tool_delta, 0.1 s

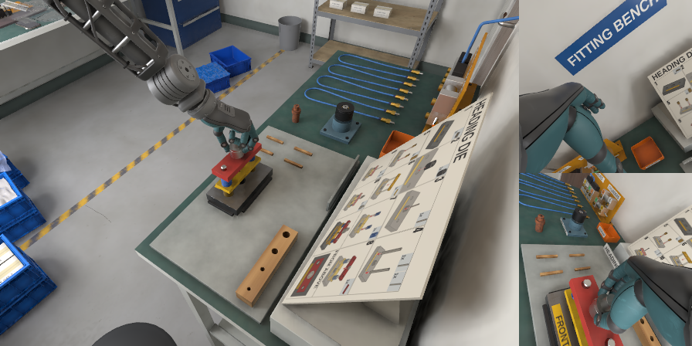R -71 497 543, -2 100 0, 99 2 11, 24, tips 15 27 124, 25 66 125, 6 67 125, -10 42 56. L 320 161 683, 0 100 0, -83 0 56, 96, tips 15 12 123, 21 -106 124, 4 -106 125, -13 -107 122. Camera 658, -2 74 67, 100 3 0

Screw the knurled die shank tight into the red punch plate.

R500501500499500555486t504535485i497482494m499482493r500501500 L500500500
